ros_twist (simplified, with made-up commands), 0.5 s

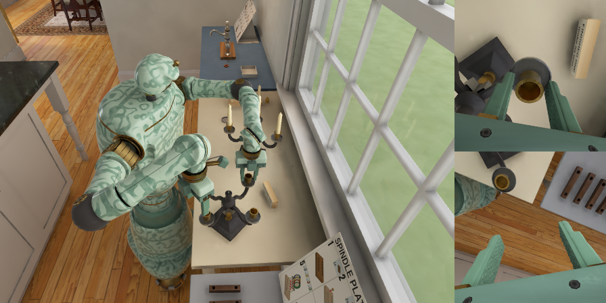R 415 -342 338, 0 0 -100, 83 -56 0, 69. L 503 -53 176, -1 -3 -100, 93 37 -2, 39. Base. Camera 655 -817 1023, -22 70 -68, 95 30 0

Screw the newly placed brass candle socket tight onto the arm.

right_twist: {linear: {x: 0.000, y: 0.000, z: 0.000}, angular: {x: 0.00, y: 0.00, z: 0.00}}
right_gripper: {position: 0.069}
left_twist: {linear: {x: 0.000, y: 0.001, z: 0.000}, angular: {x: 0.03, y: 0.06, z: 2.09}}
left_gripper: {position: 0.039}
cmd_vel: {linear: {x: 0.000, y: 0.000}, angular: {z: 0.000}}
